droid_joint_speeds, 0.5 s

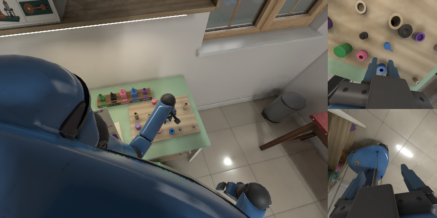R joints 7 -33 136 0 -103 -2, 230 -235 131, 0 0 -100, -8 -100 0, 94. L joints -1 1 101 0 -102 57, 438 214 86, -1 1 -100, 83 -56 -1, 28. Torso joints 731. Base. Head 30 59. Camera 88 34 891, 44 26 -86, 50 -87 0

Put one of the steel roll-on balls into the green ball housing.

[0.00, 0.00, 0.00, 0.00, 0.00, 0.00, 0.00, -0.43, 0.13, -0.23, 0.01, 0.09, 0.45, 0.70, 0.000, 0.000, 0.000, 0.000, 0.00, 0.00]
